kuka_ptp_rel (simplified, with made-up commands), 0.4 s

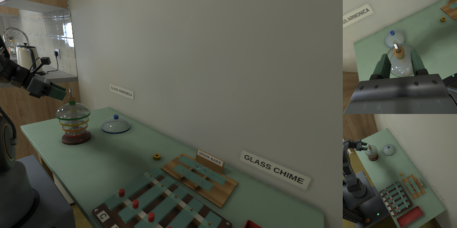R joints -73 19 114 -66 72 -50, 330 338 221, 82 -28 -50, -33 -94 0, 49. Torso joints 449. Camera 84 -444 439, 73 58 -36, 64 -76 8

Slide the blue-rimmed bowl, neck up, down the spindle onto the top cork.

PTP_REL {A1 0.46, A2 -12.81, A3 13.83, A4 -2.43, A5 -6.30, A6 -1.75}
GRIP(46.1)
